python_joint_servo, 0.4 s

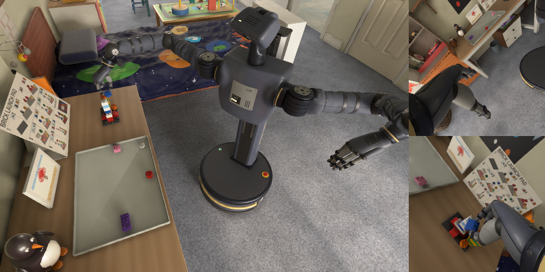R joints 83 105 -78 89 96 -58 -6, 400 -660 171, 1 0 -100, 98 -19 1, 15, tips 15 26 124, 15 65 125, 7 45 62, -10 43 56, -22 42 51. L joints 92 126 -61 116 132 -92 -44, 222 470 285, 0 0 -100, -71 70 0, 96, tips 15 12 123, 21 -106 124, 4 -106 125, -13 -107 122, -28 -104 102. Torso joints 546. Base. Camera 889 329 902, -55 -38 -74, -59 81 2
right.servo_j([1.441, 1.839, -1.363, 1.549, 1.668, -1.004, -0.106])
right.gripper.move(0.015)
right.move_thumb(0.015, 0.026, 0.124)
right.move_index(0.015, 0.065, 0.125)
right.move_middle(0.007, 0.045, 0.062)
right.move_ring(-0.010, 0.043, 0.056)
right.move_little(-0.022, 0.042, 0.051)
left.servo_j([1.603, 2.196, -1.061, 2.022, 2.302, -1.613, -0.767])
left.gripper.move(0.096)
left.move_thumb(0.015, 0.012, 0.123)
left.move_index(0.021, -0.106, 0.124)
left.move_middle(0.004, -0.106, 0.125)
left.move_ring(-0.013, -0.107, 0.122)
left.move_little(-0.028, -0.104, 0.102)
torso.move(0.546)
base.move(0.000, 0.000, 0.000)

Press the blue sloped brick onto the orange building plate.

right.servo_j([1.415, 1.835, -1.360, 1.434, 1.534, -0.990, 0.112])
right.gripper.move(0.000)
right.move_thumb(0.019, 0.060, 0.110)
right.move_index(0.022, 0.030, 0.109)
right.move_middle(0.007, 0.044, 0.063)
right.move_little(-0.021, 0.041, 0.052)
left.servo_j([1.604, 2.198, -1.066, 2.024, 2.300, -1.610, -0.769])
torso.move(0.547)
